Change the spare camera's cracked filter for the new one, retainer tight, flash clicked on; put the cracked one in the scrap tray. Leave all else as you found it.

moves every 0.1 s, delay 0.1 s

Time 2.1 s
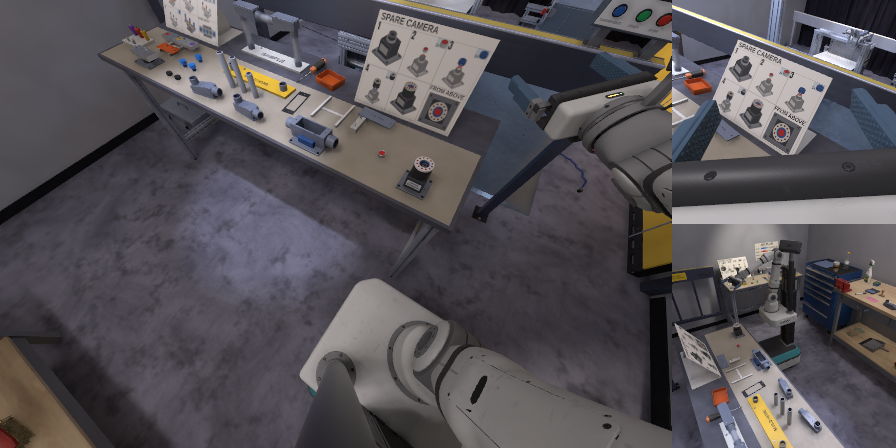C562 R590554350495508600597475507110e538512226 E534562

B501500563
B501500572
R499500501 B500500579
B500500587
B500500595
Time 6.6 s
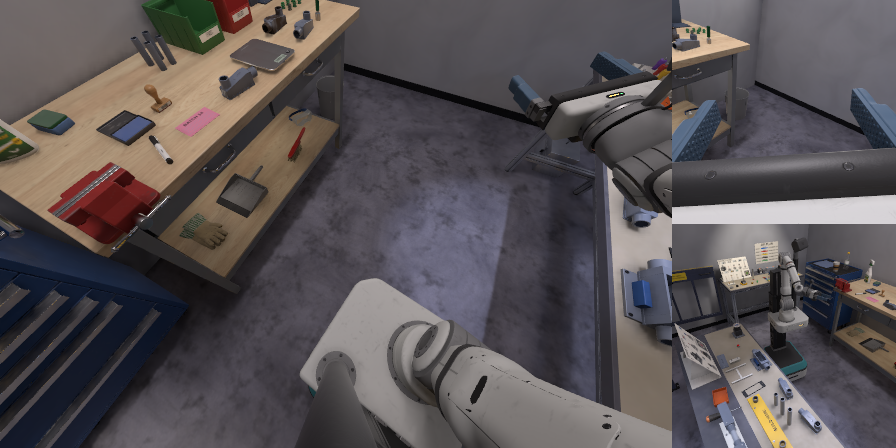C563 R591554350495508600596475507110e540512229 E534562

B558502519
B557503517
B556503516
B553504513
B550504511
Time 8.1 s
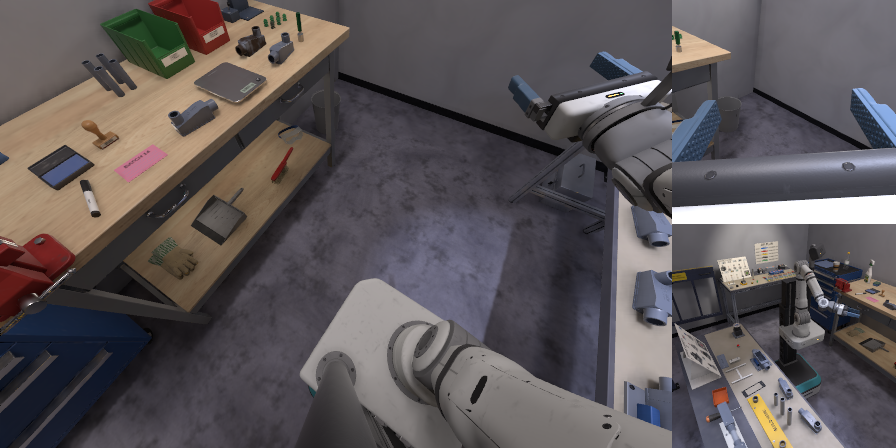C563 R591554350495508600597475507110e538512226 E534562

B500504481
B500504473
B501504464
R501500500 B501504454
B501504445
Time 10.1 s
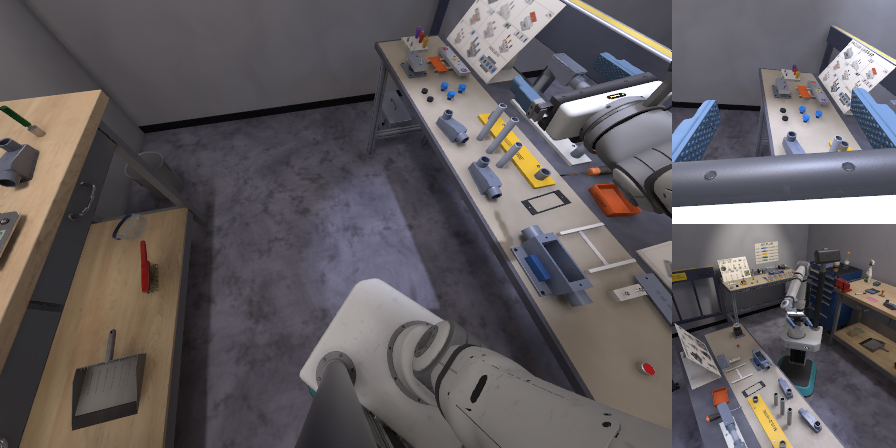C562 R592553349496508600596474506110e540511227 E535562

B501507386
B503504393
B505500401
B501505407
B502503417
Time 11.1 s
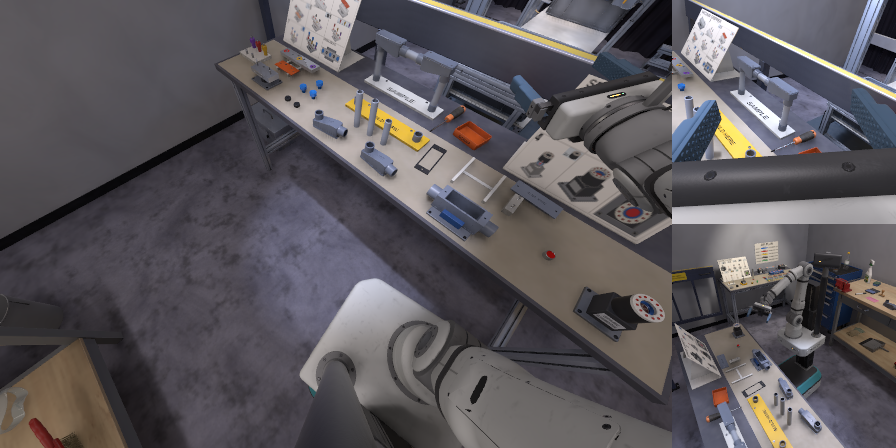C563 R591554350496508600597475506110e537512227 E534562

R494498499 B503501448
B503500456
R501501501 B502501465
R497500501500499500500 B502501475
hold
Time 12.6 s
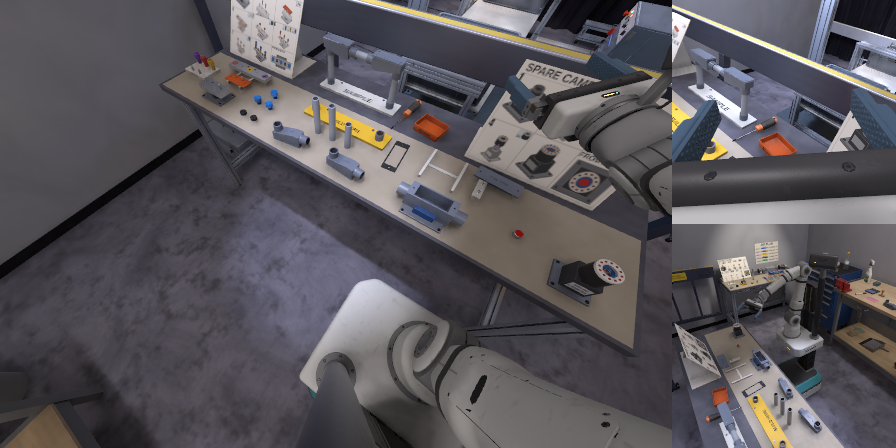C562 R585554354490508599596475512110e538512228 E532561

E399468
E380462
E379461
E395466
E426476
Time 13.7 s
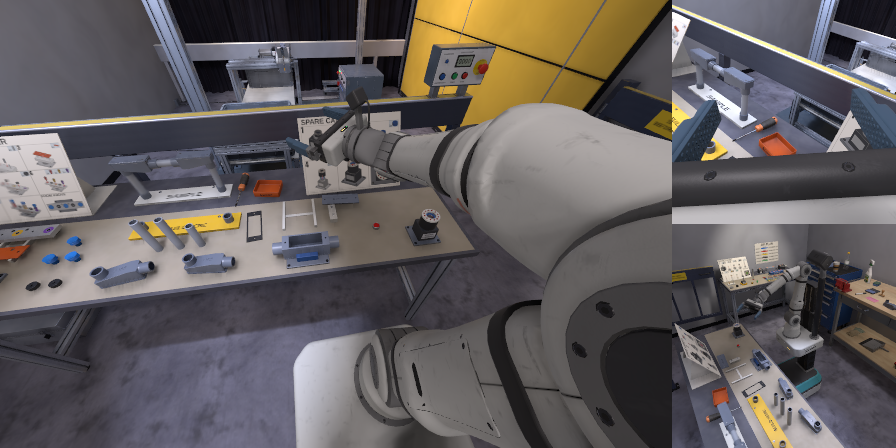C548 R484558376427508568564475572110e533516251 E490548

hold
R504508502501499493475
R508517503503498485500
R512526505505496478500
R517533506506493473500
R523538507505492469500
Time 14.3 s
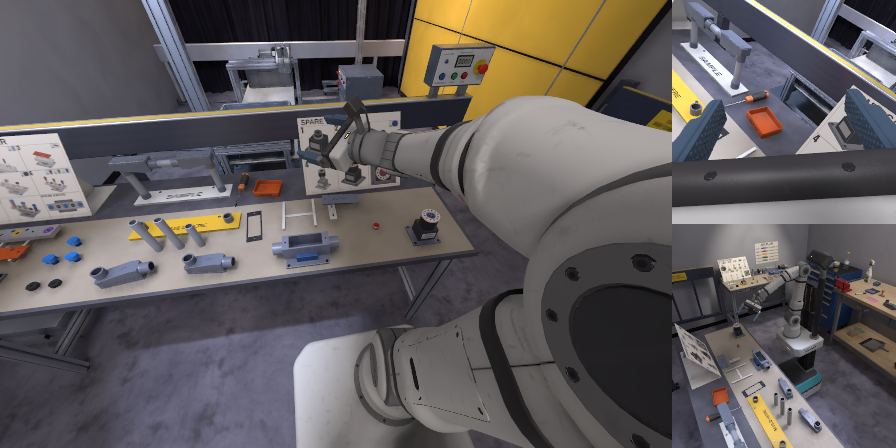C548 R489569378427526564548452574091e531515256 E490548

R527540506505491467500
R532540505505490467500
R537539505504489468500
R541536504503489468500
R544534502502488468500
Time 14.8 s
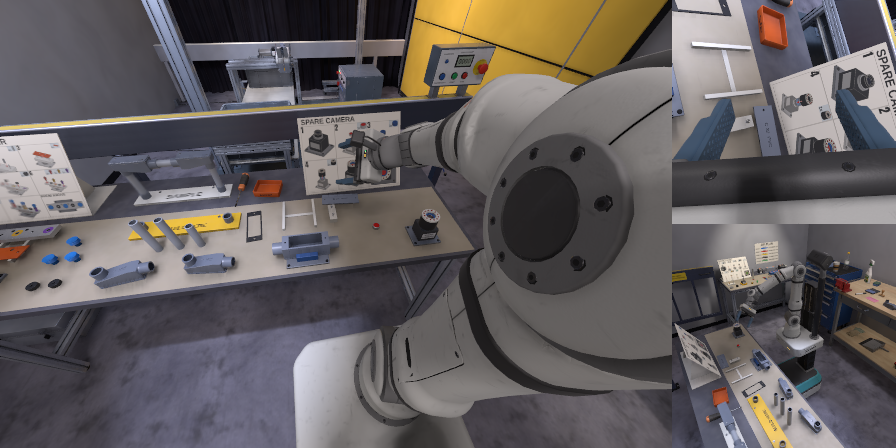C548 R507590380443561554496432573085e530514265 E490548

R547531501501487470500
R549529501501487471500
R550526500500487472500
R551523499499487472500
R553520498498486473500
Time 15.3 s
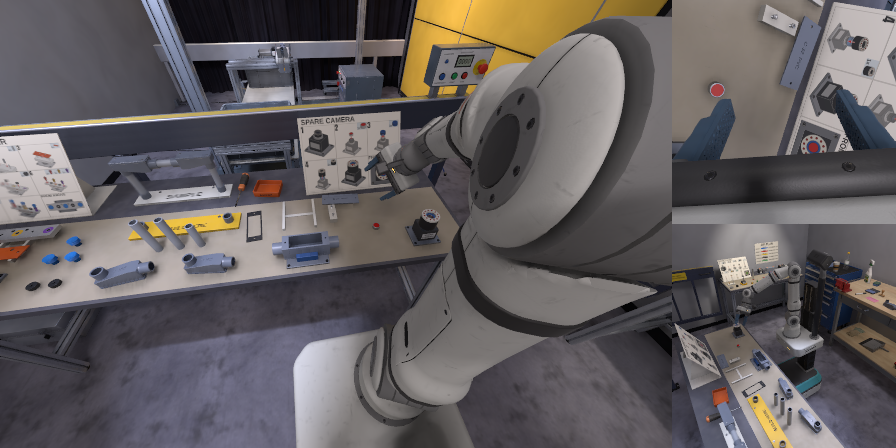C548 R534605380470585544443447563085e532514273 E490548

R553516498497486474500
R554514497496486475500
R554511497496486475500
R550509497496486477500
R544506497496488481500
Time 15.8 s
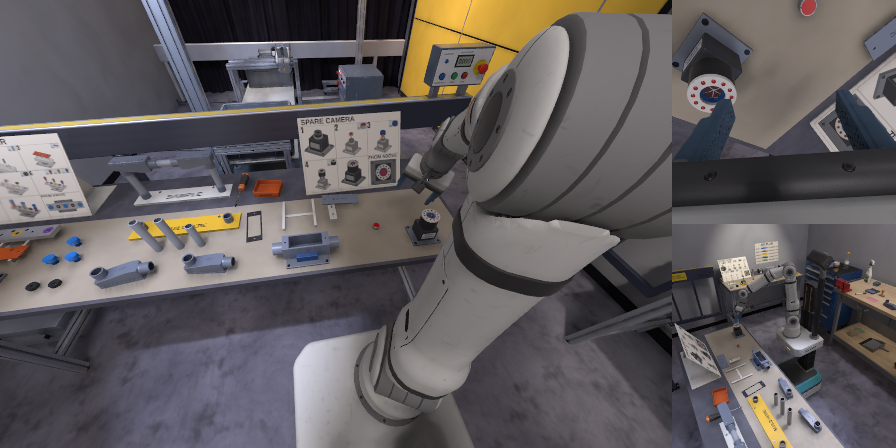C548 R563612379500594534412485545085e535515281 E490548

R532505497496491486500
R520504498497495491500
R509502499499498495500
hold
hold
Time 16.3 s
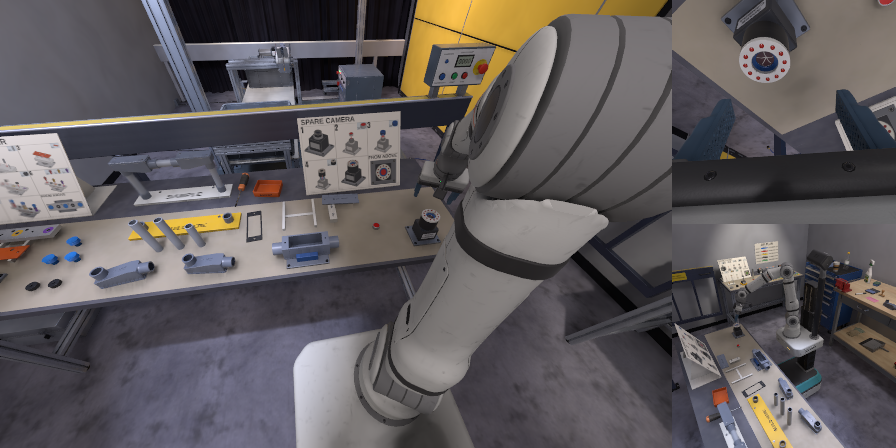C548 R573614378512595530407500536085e536515283 E490548

hold
hold
R500505500e500505501
R500513500e500514501
R500520500e500520501
R500521500e500521500
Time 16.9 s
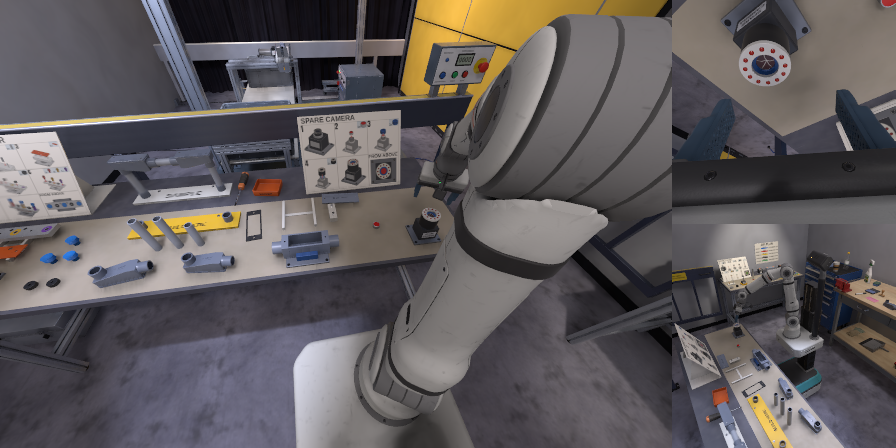C548 R573614378512595530407500536085e536516283 E490548

R500517500e500519500
R500509500e500511500
hold
hold
hold
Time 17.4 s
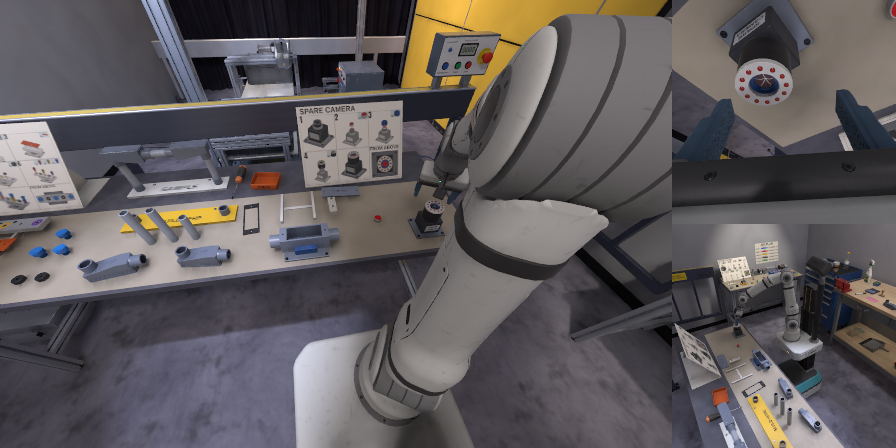C548 R573614378512595530407500536085e536515283 E490548

hold
R505507499
R510514498
R513521499
R512525501
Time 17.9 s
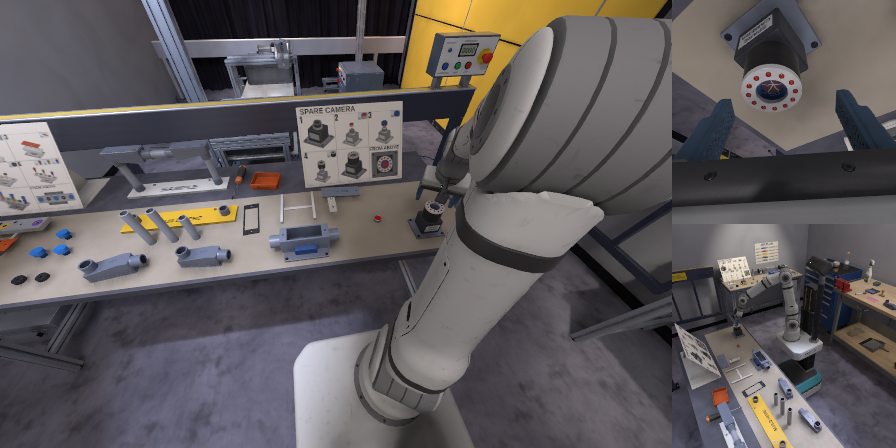C548 R577619378512595530407500536085e538516287 E490548

R509527505
R505526507
R503520506
R502514504
R501507502
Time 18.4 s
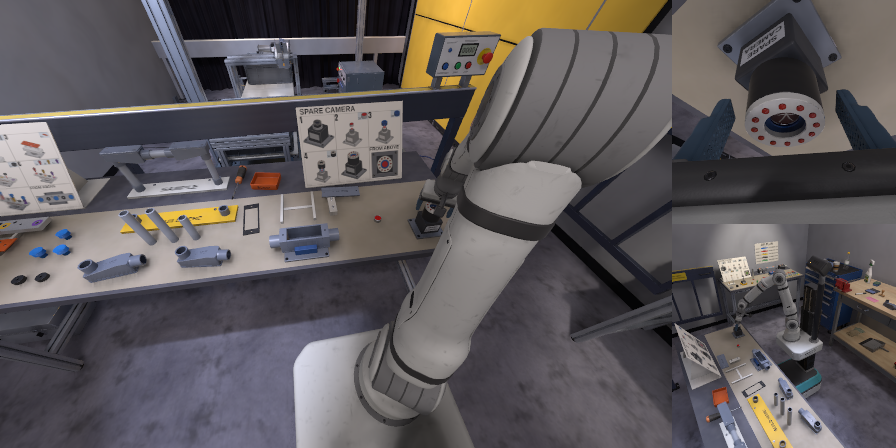C548 R580632380512595530407500536085e543518296 E490548

hold
hold
R500499499500500500460
R500500500500500500460
R500500500500500500460
R500500500500500500460
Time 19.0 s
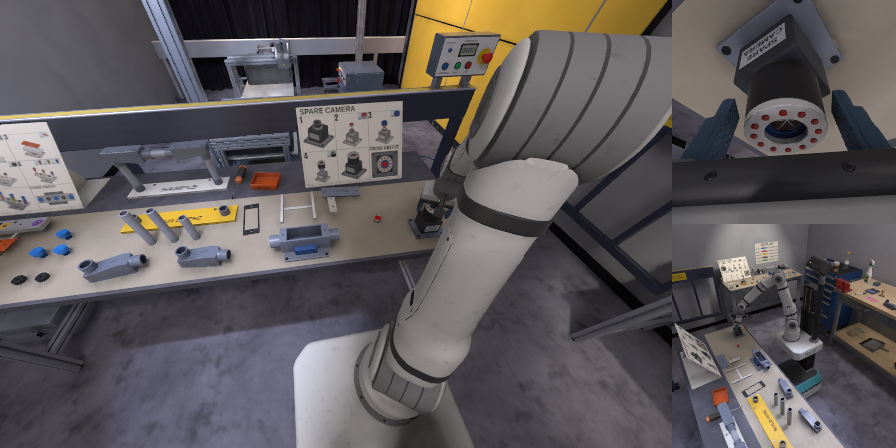C548 R580632381512595530407500536069e543518296 E490548

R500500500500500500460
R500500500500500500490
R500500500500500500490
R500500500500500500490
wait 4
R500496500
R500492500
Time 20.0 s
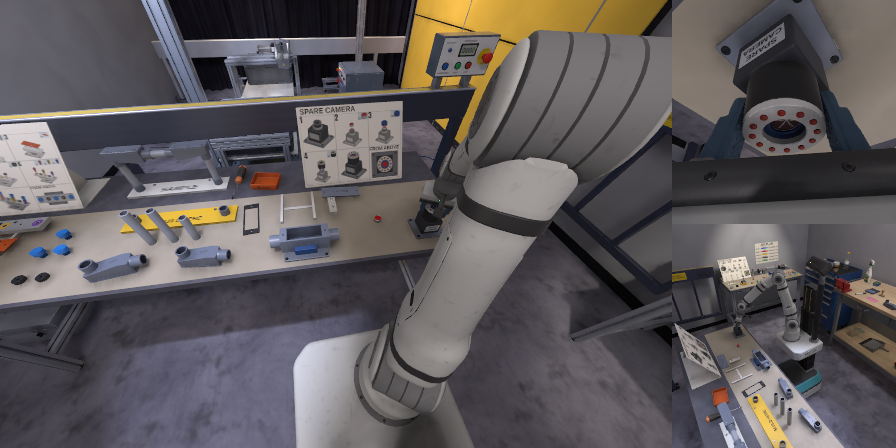C548 R580632381512595530407500536058e543518296 E490548

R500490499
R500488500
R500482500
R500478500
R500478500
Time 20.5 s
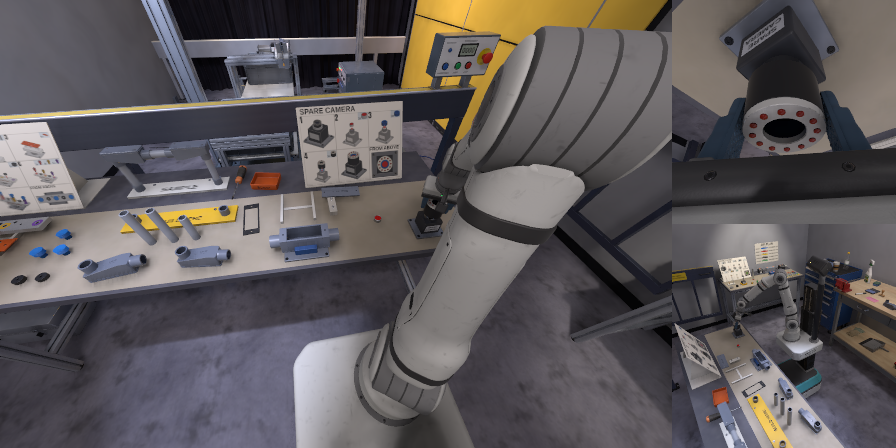C548 R580625380512595530407500536059e541517291 E490548

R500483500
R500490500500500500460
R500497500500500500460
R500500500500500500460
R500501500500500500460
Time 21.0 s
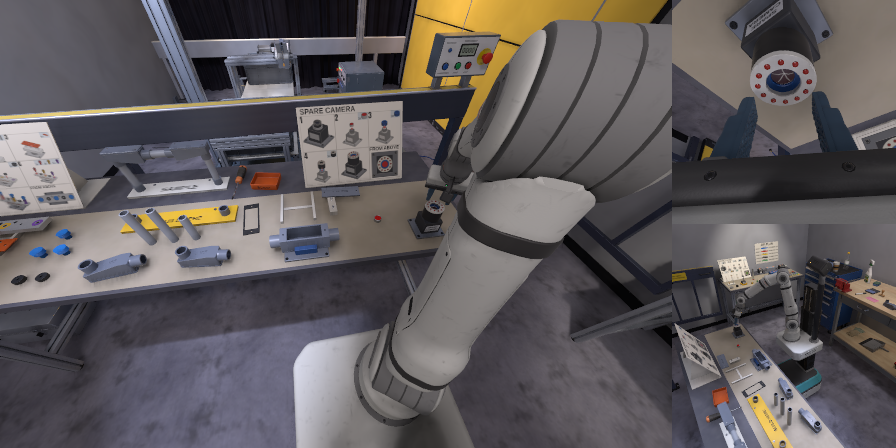C548 R580618381512595530407500536037e540516289 E490548

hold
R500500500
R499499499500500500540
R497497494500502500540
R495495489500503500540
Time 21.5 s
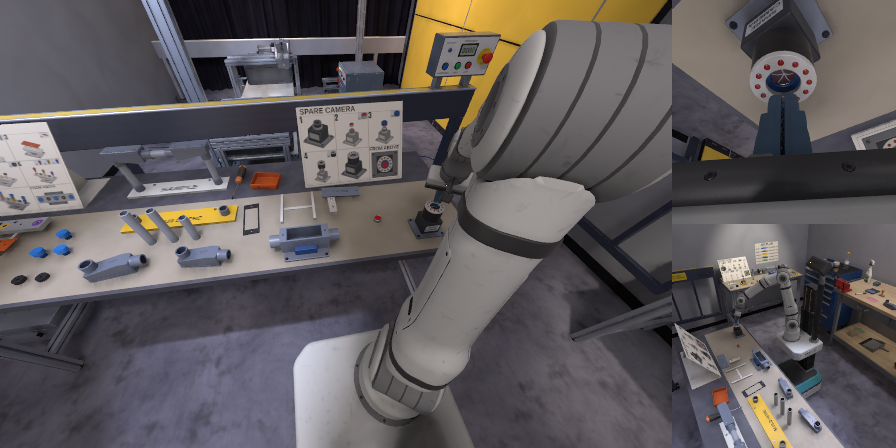C548 R579618380512595530407500537000e539516288 E490548

R495495488500502500540
R497496491499502500540
R499499495499501500540
R499499499500500500540
R500500500500500500540
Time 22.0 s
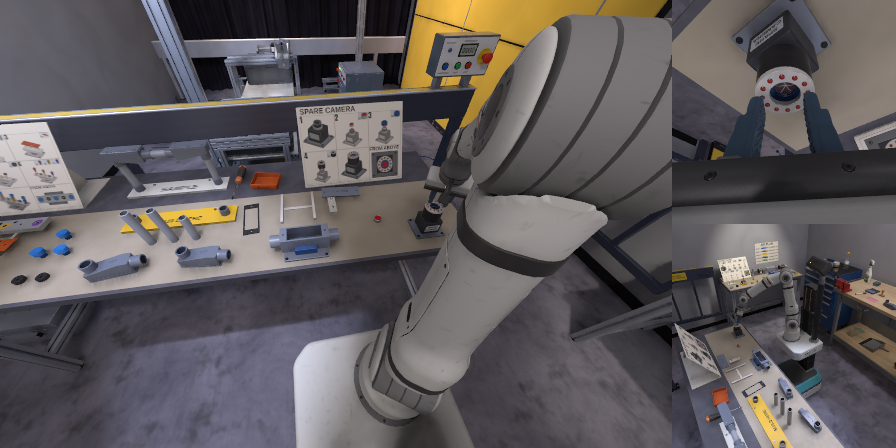C548 R577617376513595529408500540041e537515284 E490548

R500500500500500500540
hold
hold
hold
R501501501
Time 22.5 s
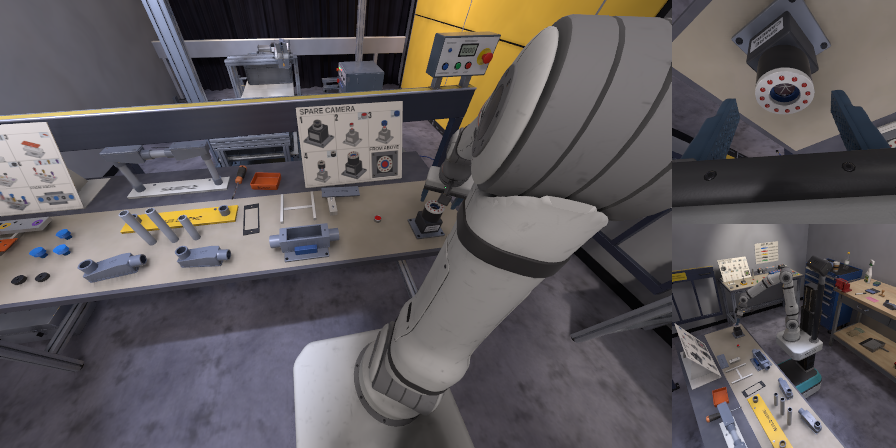C548 R577617376513595529408500540085e537515284 E490548

R502509504
R503519507
R503526509
R504528509
R504524507
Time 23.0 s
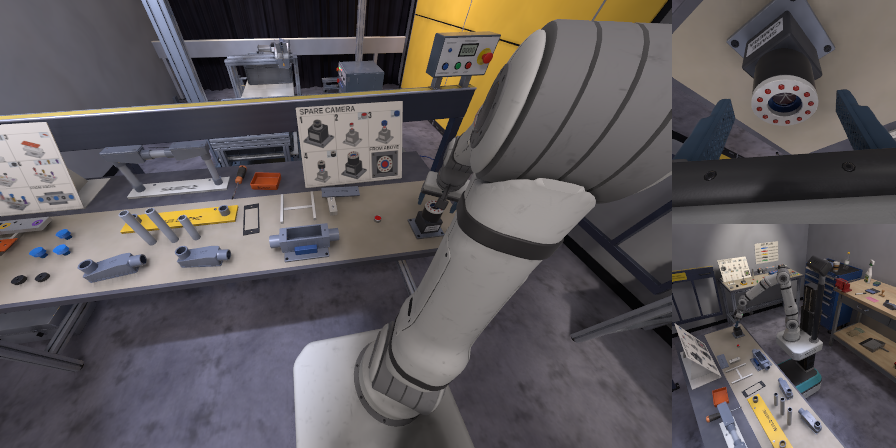C548 R579625379513595529408500540085e541517292 E490548

R503517505
R501508502
hold
R500500500
R500500500500500500460
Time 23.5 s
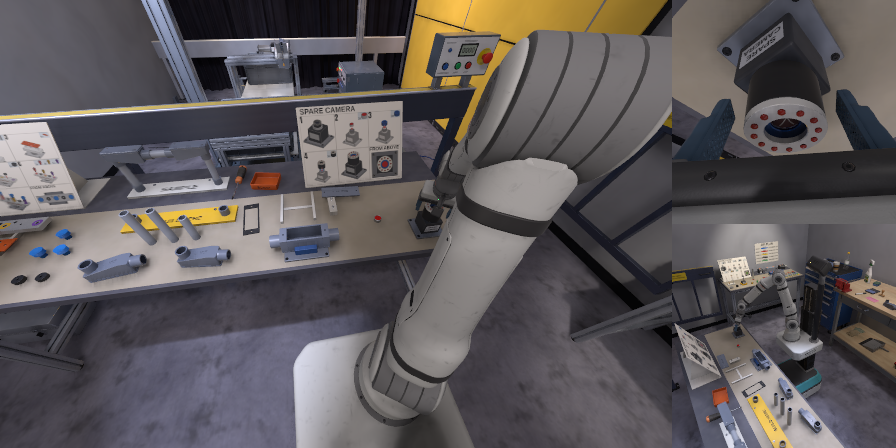C548 R580632381513595529408500540085e543518296 E490548

R500500500500500500460
R500499500500500500460
R500500500500500500460
R500500500500500500460
R500500500500500500460
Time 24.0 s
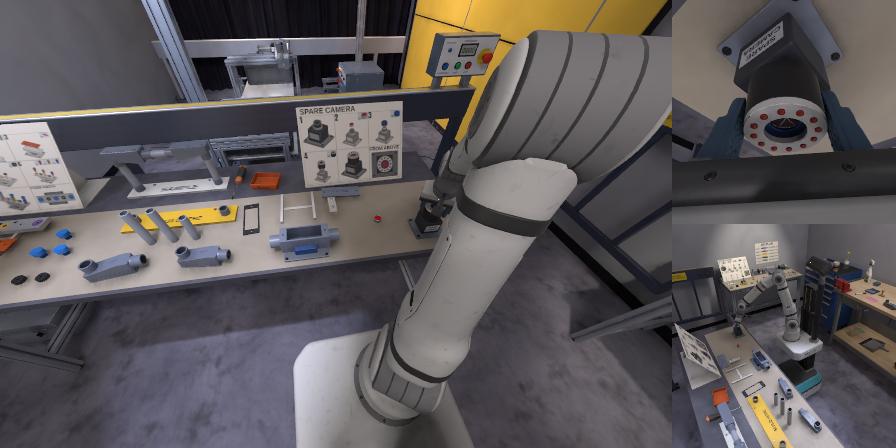C548 R580632381513595529408500540059e543518296 E490548

R500500500500500500490
R500500500500500500490
R500498500500500500490
R500492500
R500485500
R500478500
R500474500
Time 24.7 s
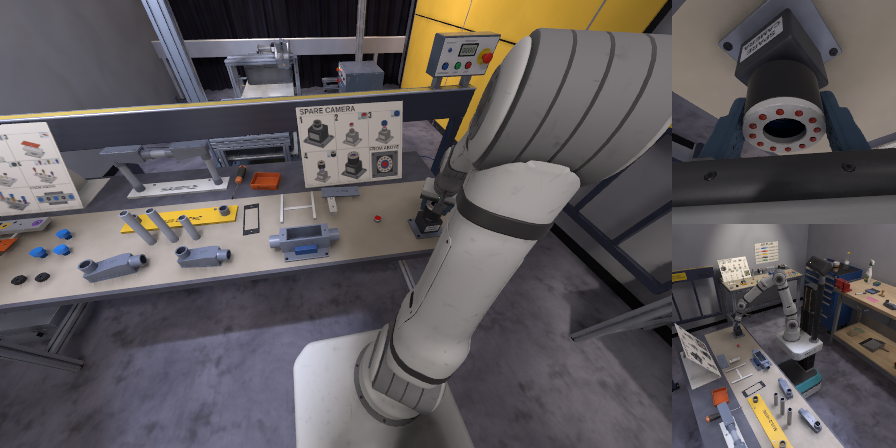C548 R580627381513595529408500540058e541517293 E490548

R500476500
R500482500
R500491500
hold
hold
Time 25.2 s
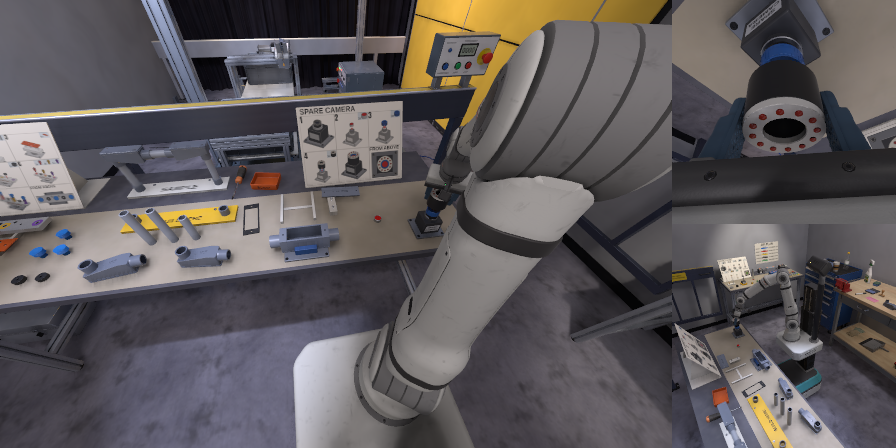C548 R580618381513595529408500540058e539516289 E490548

R494499508500499500500
R486499517500497500500
R479499527500494500500
R474499534500492501500
R471499538500491501500
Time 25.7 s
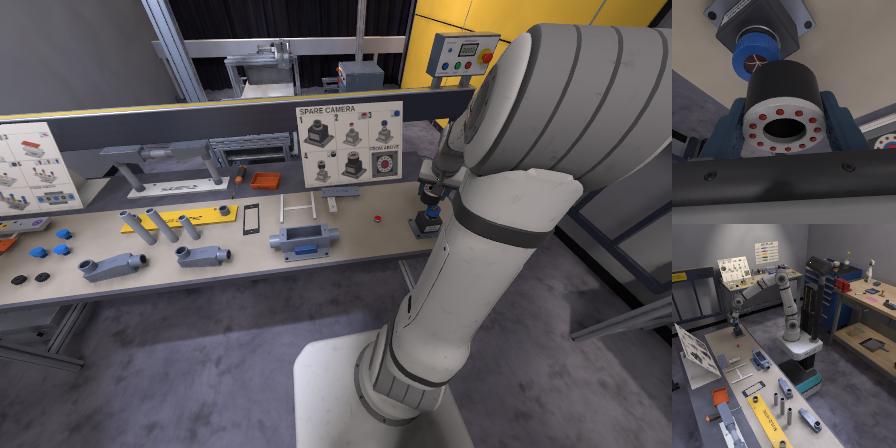C548 R573618389511595530406500534058e540518296 E490548

R470501539500491500500
R471509537501492500500
R474520534501493500500
R482533525501494500500
R489542514
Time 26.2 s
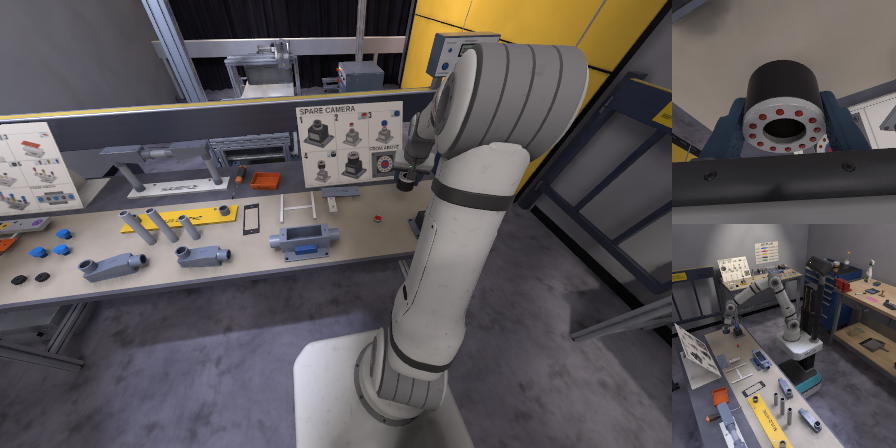C548 R558624409507595531402501520058e539524312 E490548

R496544506
R499540501500499500500
R500531499
R500521499
R500513499
